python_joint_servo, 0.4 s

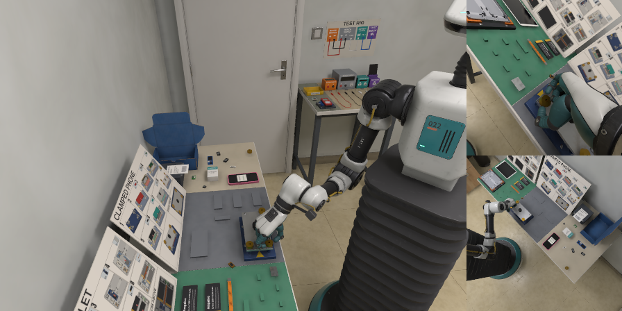R joints -6 11 117 -1 -75 21, 405 -301 50, 0 0 -100, 96 -28 0, 19, tips 17 23 106, 17 71 108, 7 44 74, -10 40 66, -21 39 60. Torso joints 440. Base. Camera 926 110 839, -57 -62 -54, -72 70 -4
arm.servo_j([-0.106, 0.196, 2.042, -0.024, -1.317, 0.365])
arm.gripper.move(0.019)
arm.move_thumb(0.017, 0.023, 0.106)
arm.move_index(0.017, 0.071, 0.108)
arm.move_middle(0.007, 0.044, 0.074)
arm.move_ring(-0.010, 0.040, 0.066)
arm.move_little(-0.021, 0.039, 0.060)
torso.move(0.440)
base.move(0.000, 0.000, 0.000)

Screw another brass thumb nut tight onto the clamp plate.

arm.servo_j([-0.105, 0.587, 2.007, 0.772, -1.206, -0.269])
arm.move_index(0.017, 0.071, 0.107)
arm.move_middle(0.007, 0.044, 0.073)
